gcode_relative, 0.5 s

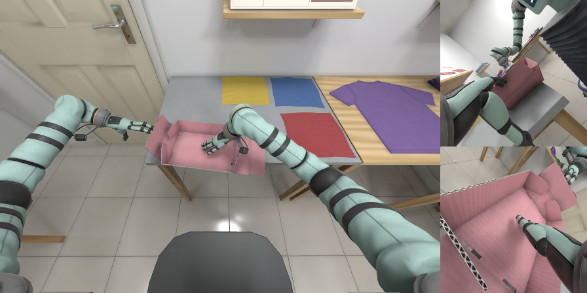R 492 -14 771, 7 -23 -97, 16 96 -22, 25, tips 47 87 63, 23 121 81, 4 129 86. L 513 307 825, -1 -38 -93, 3 93 -38, 81, tips 13 31 89, 18 -110 90, 3 -112 90. Base. Head 0 45. Camera 180 1 1280, 54 0 -84, 0 -100 0

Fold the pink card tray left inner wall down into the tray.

T1 G91 G1 X0.0 Y0.0 Z0.0 A0.0 B0.0 C0.0 S10.1
T2 G91 G1 X0.0 Y-6.1 Z3.4 A-0.1 B0.0 C-0.6 S80.6
T2 M100 (thumb) 0.1 -8.6 6.7
T2 M100 (index) 0.2 9.2 7.3
T2 M100 (middle) 0.1 10.9 7.9
